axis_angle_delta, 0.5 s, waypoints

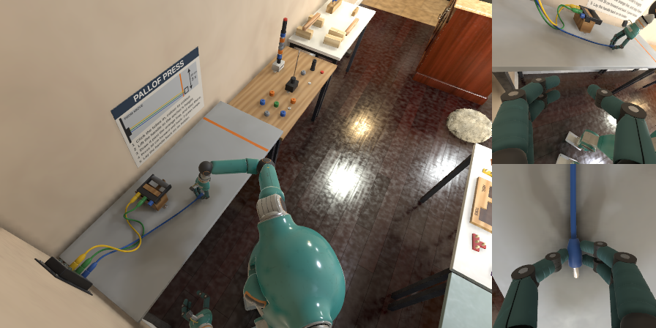R 265 -574 25, 21 6 -98, 49 -87 5, 14, tips 0 -15 144, 12 16 146, -12 17 146. L 375 -36 162, 17 -84 -52, -88 -37 31, 40, tips 0 29 145, 12 -28 146, -12 -28 146. Base. Camera 282 213 1405, -19 -55 -81, -96 26 4

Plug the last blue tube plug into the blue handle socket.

right position: 5.3 1.2 7.0; rotation: -0.79 -0.51 0.34 6.7; gripper: 0.0; thumb: 0.0 2.1 -1.1; index: 0.0 -1.9 -0.8; middle: 0.0 -1.9 -0.8
left position: 0.0 0.0 0.0; gripper: 4.0; thumb: 0.0 0.0 0.0; index: 0.0 0.0 0.0; middle: 0.0 0.0 0.0
base: 0.0 0.0 0.0
